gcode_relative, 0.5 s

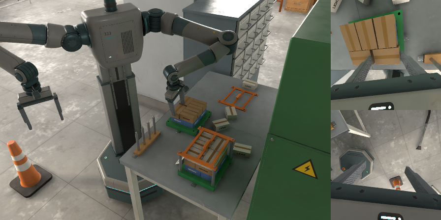R 382 -465 283, 0 0 -100, 0 -100 0, 128. L 380 214 113, -11 19 -98, 51 -84 -22, 91. Base. Camera 1507 -358 1070, -73 32 -61, 43 90 -4

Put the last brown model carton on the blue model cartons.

T2 G91 G1 X-2.4 Y3.0 Z-0.4 A0.0 B0.0 C0.0 S91.0
